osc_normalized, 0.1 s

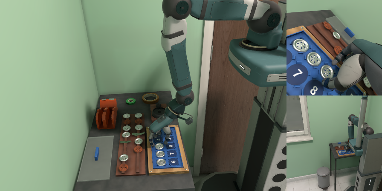R 462 100 854, 1 4 -100, 99 15 2, 26, tips 15 18 124, 15 74 126, 6 44 67. Base. Camera 510 860 1550, 1 -86 -51, -100 3 -6

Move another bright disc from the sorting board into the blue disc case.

[0.026, -0.044, 0.057, -0.012, 0.006, -0.027, 0.36, 0.000, 0.007, 0.000, 0.000, -0.004, -0.006, 0.000, 0.006, 0.008, 0.000, 0.000, 0.000]
